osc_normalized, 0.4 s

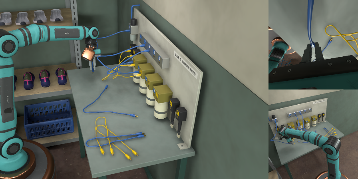R 630 216 101, -6 -30 -95, 98 -18 0, 12. Camera 278 -1407 983, 31 79 -53, 93 -35 2

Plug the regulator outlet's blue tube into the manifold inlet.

[0.123, -0.026, 0.361, -0.137, -0.019, 0.643, 1.00]
